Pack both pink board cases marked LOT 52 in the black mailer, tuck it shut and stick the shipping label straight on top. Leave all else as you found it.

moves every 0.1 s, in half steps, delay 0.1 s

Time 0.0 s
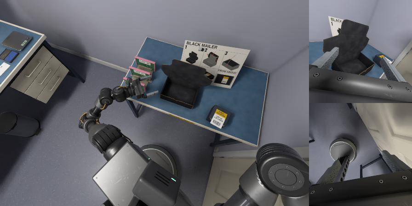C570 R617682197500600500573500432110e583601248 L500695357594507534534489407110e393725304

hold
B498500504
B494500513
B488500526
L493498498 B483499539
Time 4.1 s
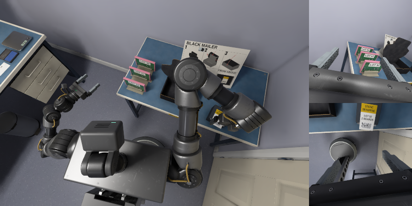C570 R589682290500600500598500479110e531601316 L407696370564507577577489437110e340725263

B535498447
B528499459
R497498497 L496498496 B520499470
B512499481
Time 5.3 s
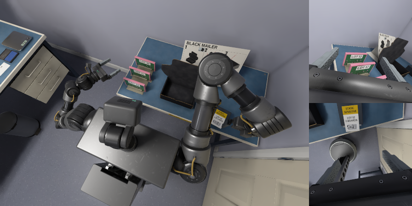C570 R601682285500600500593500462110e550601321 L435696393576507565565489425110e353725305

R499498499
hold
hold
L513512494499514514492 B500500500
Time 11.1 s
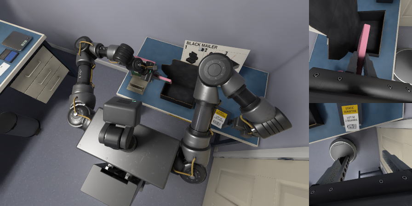C570 R601682284500600500593500462110e550601321 L510702373563577512467540415016e411655389

L601534474525500491500e612528499
L591534467520500493500e604526490
L558522475514500495500
hold
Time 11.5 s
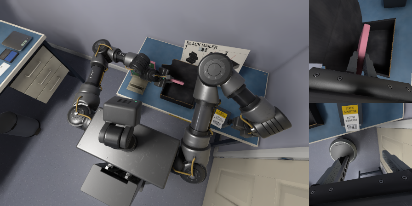C570 R601682284500600500593500462110e550601320 L530708370568570524469556423016e433661388

L499502501
hold
hold
hold
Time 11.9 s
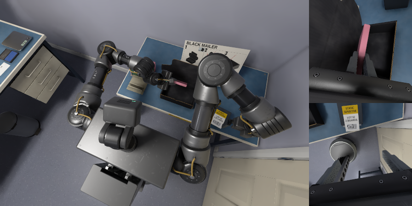C570 R601682284500600500593500462110e550601320 L533709368569568526470559425016e437662388

hold
L501500499
hold
L500500500
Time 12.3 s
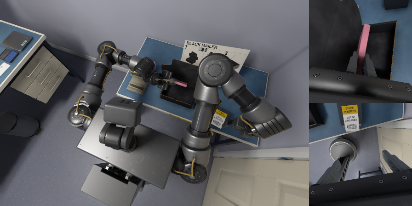C570 R601682284500600500593500462110e550601320 L533709368568568526470559425016e437662388

hold
hold
L536522495507500496500
L567546491516500494500
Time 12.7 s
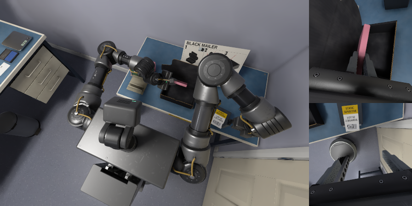C570 R601682284500600500593500462110e550601320 L533709368569568526470559425016e437662388

L570570491516498494500
L555580496512498495500
L531586502
L512584505
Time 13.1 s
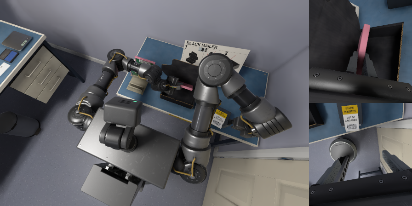C570 R601682284500600500593500462110e550601320 L546722367571563532473566430016e446676384

L501568504
L500548503501500499514
L501526501
L501510499
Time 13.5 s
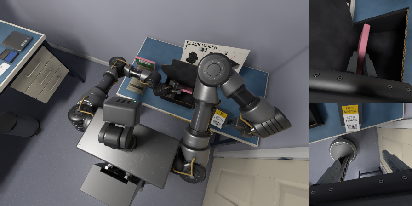C570 R601682284500600500593500462110e550601320 L548736368571562533473567431016e443687381

hold
L499500499500500500514
hold
hold
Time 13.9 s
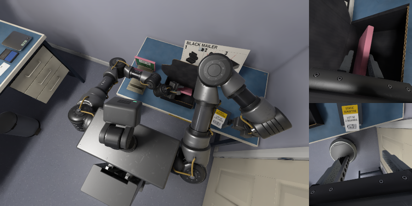C570 R601682284500600500593500462110e550601320 L548737368571562533473567431043e443688381

hold
L501500501497500500512
L503508503486500505500
L501516504475500509512
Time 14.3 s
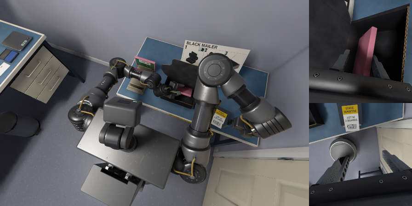C570 R601682284500600500593500462110e550601320 L548737368571563532473566430056e443688381

L501522504468500512500
L500528503467500514512
L499534499467500514500
L497540494468500512504
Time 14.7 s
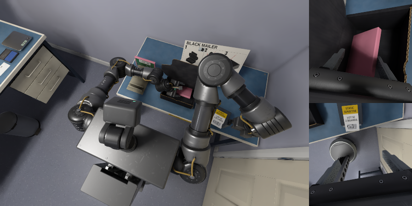C570 R601682284500600500593500462110e550601320 L548742368565574517468547418080e444687381

L497538494468500512500
L496532493470500511500
L496518490480500507500
L495504488
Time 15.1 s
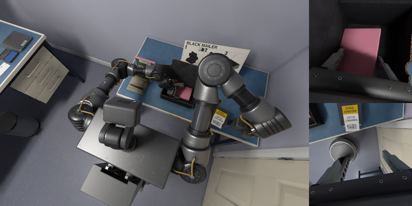C570 R601682284500600500593500462110e550601320 L548749367559581500465525410084e446689380

hold
hold
hold
hold
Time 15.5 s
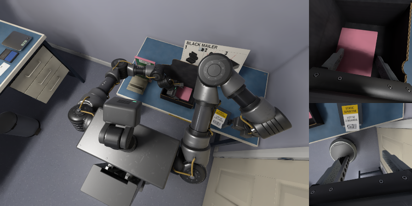C570 R601682284500600500593500462110e550601320 L547749366558581499465524409084e447689380

hold
hold
L499498499
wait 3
L486458502496500501487
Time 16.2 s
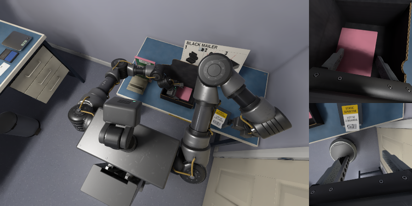C570 R601682284500600500593500462110e550601320 L547749366558581499465524409084e446689380

L470420503494500503477
L453402510491500502500
L438414515490502504491
L422434527490502504500
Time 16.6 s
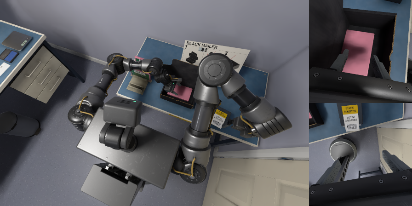C570 R601682284500600500593500462110e550601320 L540735367557582495465519408058e443681383

L410454535490500504500
L401468540491500502500
L398476543491500502497
L400478544491502502500
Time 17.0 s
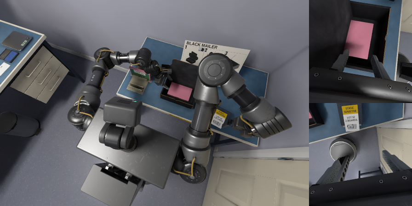C570 R601682284500600500593500462110e550601320 L523726374556582490464513407055e427674388

L401480543491502502500
L401478543491500502500
L400480541491500502497
L403480541491502502500
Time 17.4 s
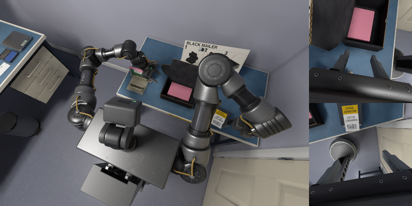C570 R601682284500600500593500462110e550601320 L502721383555582485464507407052e407671388

L404480546491500502500
L409482554493500504500
L417486563493500504496e453470486
L433492578494500503500e475454496
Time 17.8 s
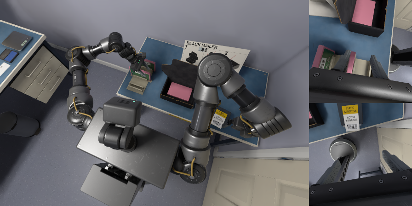C570 R601682284500600500593500462110e550601320 L484718393553582480464502407048e391667385

L451498592496500501500e501456504
L470504602e531460510
L484508605499500501496e559462517
L493512609e581458521
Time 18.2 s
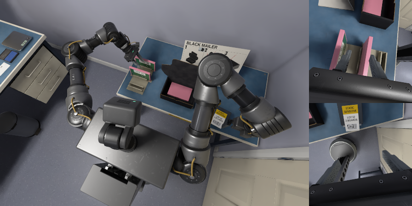C570 R601682284500600500593500462110e550601320 L474717411553582478463498407044e390659385

L496512603e595460519
L498506569e571478514
Le531492505
hold
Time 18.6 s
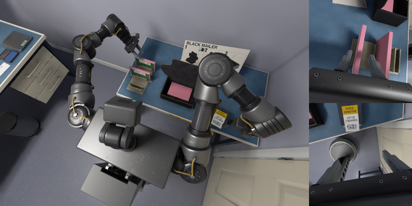C570 R601682285500600500593500462110e550601320 L473719429553582477463498407044e406652388

hold
L500500500
hold
hold
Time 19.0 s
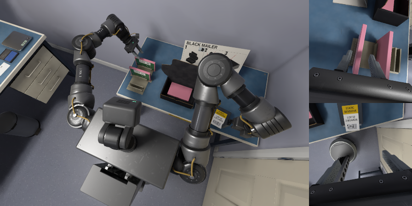C570 R601682284500600500593500462110e550601320 L473719428552582478464498407044e407652388

L514518495501500499497
L525538489504500499494
L531548486
L530546489501498499493
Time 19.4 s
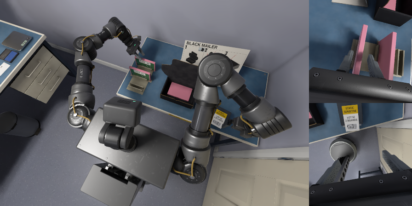C570 R601682284500600500593500462110e550601320 L476724427553582479463500407038e407654388

L529542490501498499500
L522532491
L512516495
hold
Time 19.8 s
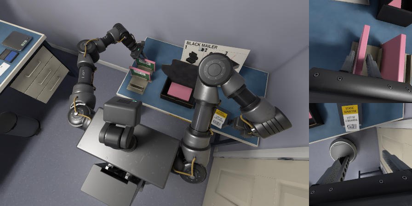C570 R601682284500600500593500462110e550601320 L482732425553582480464501407031e408660389

hold
L499502499500500500481
hold
L500500500
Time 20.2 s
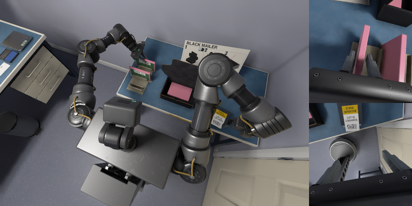C570 R601682284500600500593500462110e550601320 L482732425553582480464501407023e408661389

hold
hold
L500498500500500500495
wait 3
L499476499
L499448499
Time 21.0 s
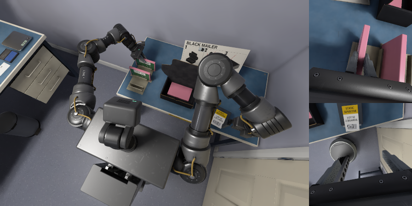C570 R601682284500600500593500462110e550601320 L482732425553582480464501407016e408661389

L503420497
L507404496
L510392493
L509394486
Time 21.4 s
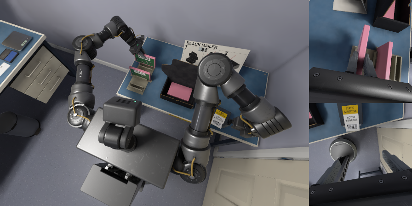C570 R601682284500600500593500462110e550601320 L482715425553582480464501407016e407653388

L505414458504502499500
L500442428510502496500
L495470405513500494500
L496486396515500492500e411518478
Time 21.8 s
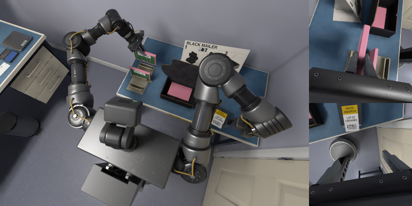C570 R601682284500600500593500462110e550601320 L483700415554583484464506407016e400645387

L510496394517500492500
L530502398519500491500
L556506410522500491500
L574506423523502490500
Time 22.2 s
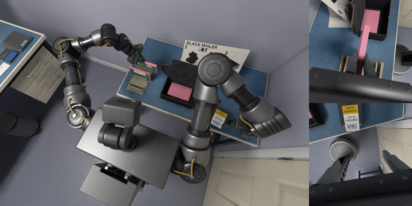C570 R601682284500600500593500462110e550601321 L486700395559581495465520408016e386649383

L587506435523502490500
L594508446523500490500
L598508450523500490500e597500521
L599512452523500490500
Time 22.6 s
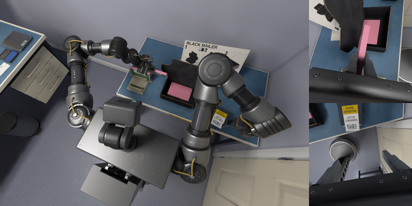C570 R601682284500600500593500462110e550601321 L504701382564577508467537413016e397651387

L599518454523500490500
L597526456522500491500
L596532457520500493500
L589532461520500493500
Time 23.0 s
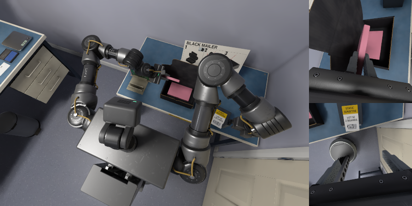C570 R601682284500600500593500462110e550601320 L524705373569570519469552420016e419653389

L557522473
L523508490
hold
hold
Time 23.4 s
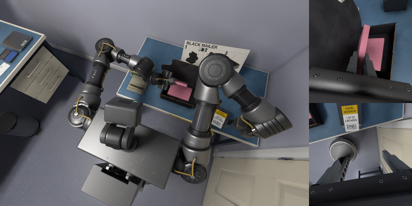C570 R601682284500600500593500462110e550601320 L534709368570567524471558424016e435657388

hold
hold
hold
hold
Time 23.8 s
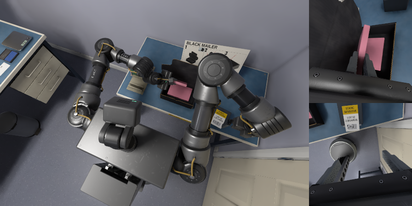C570 R601682284500600500593500462110e550601320 L534709368570567524471558424016e434657388

L499500501
hold
L500500500
hold
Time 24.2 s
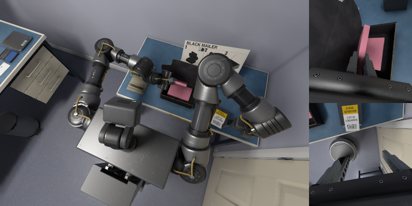C570 R601682284500600500593500462110e550601320 L534709369570567524471558424016e434657388

hold
L531518496509500498500
L561540491516500494500
L570562491516500494500e558564483
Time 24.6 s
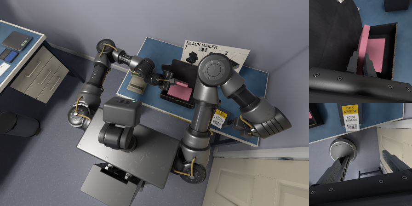C570 R601682284500600500593500462110e550601320 L537712368571565526471561426016e436659388

L557568495512500495500
L534574499
L515572502
L505558503
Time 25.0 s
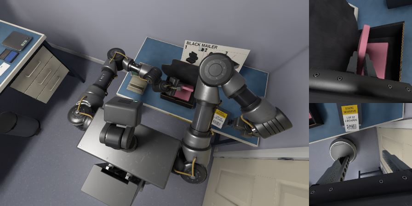C570 R601682284500600500593500462110e551601321 L548726367572562531473566430016e445672385

L503540503501500499514
L501520501
hold
hold
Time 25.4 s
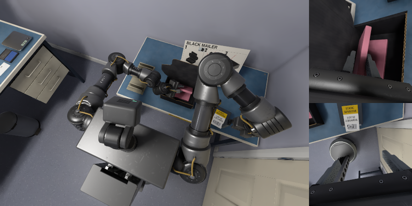C570 R601682284500600500593500462110e550601321 L548733368573561531473567431030e443680383

L499500499500500500514
hold
L500500500
hold
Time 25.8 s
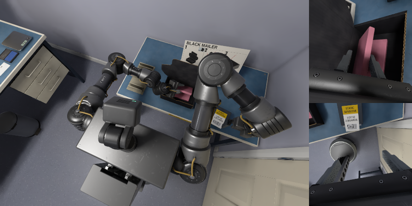C570 R601682284500600500593500462110e551601321 L548733368573561531473567431044e443680383

L501500501497500500519
L503510503486500505500
L503524506472500511521
L500538503464500514500
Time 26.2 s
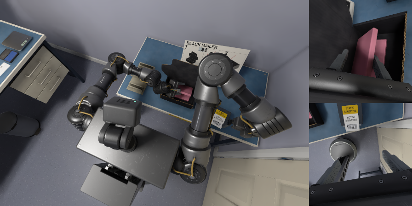C570 R601682284500600500593500462110e551601321 L548734368571565527472562427070e443680383

L497546497462500515507
L496546493462500515500
L496538490465500512500
L495522488477500507500
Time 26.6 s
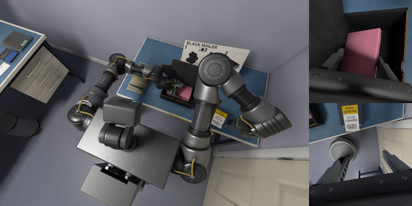C570 R601682284500600500593500462110e550601321 L548743367564576508466538414084e445681383

L494498487490500504500
L482468486496502498500
L471442486492502494497
L463430485491504492500
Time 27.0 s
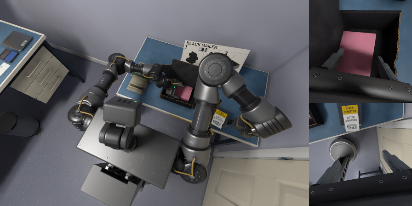C570 R601682284500600500593500462110e551601321 L546741365563577501466530411084e444681383

L463428485489504491496
L465430485489504491500
L468436485491504492500
L479454489
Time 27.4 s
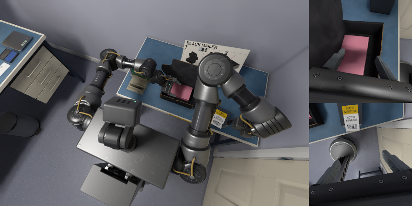C570 R601682284500600500593500462110e551601321 L538727362568573494465525410080e434675386

hold
hold
hold
R503494476486506505500
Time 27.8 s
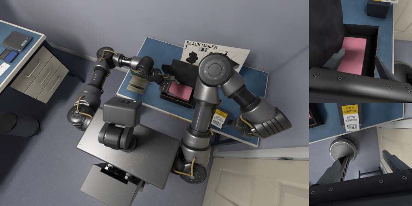C570 R601682284500600500593500462110e551601321 L536723361569572493465524410080e431672387

R506484449467512511500 L500500500499500499500
R507470424448518517500
R505456410435524518500
R501438411427526517500
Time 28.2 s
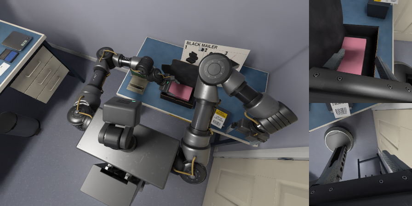C570 R602678273491596475589497454110e552604323 L536723361569572492465524410080e430673387

R496424423424528517500 L500500500
R489412437421528514500
R486406451421528511500
R485400471420528507500
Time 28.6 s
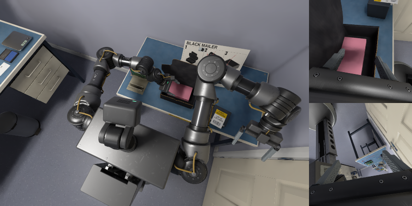C570 R601662258473570434580479444110e555617330 L536723361569572492465524410080e430673387

R484398488420530504500
R483400508421530498500
R480406523422530494500
R478414541425528492500
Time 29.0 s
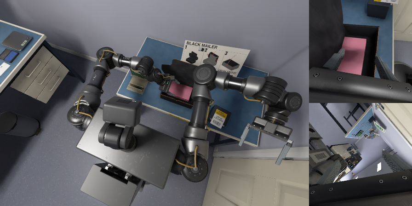C570 R597642257456529415569450448110e559643337 L536723361569572492465524410080e430673387

R477424555426528489500
R476436572424528487500
R473450583424528484491
R471470596427528482500
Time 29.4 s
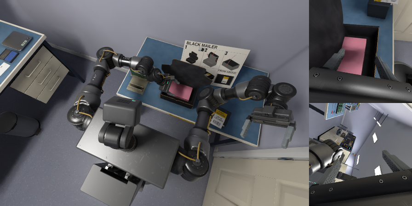C570 R592627269441491420555422469110e576684329 L536723361569572492465524410080e430673387

R469488600428528479485
R467508604429528478500
R467522604428526476493
R472532600430526476500
